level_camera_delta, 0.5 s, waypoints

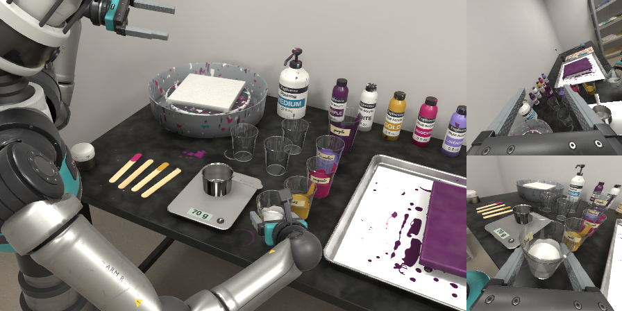R 97 702 817, -16 42 90, 99 0 17, 64. L -151 386 1143, 99 14 -5, -10 40 -91, 80. Camera 783, 1 56 83, 100 -2 0

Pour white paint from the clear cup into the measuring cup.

R424445558496472511498 L500500500
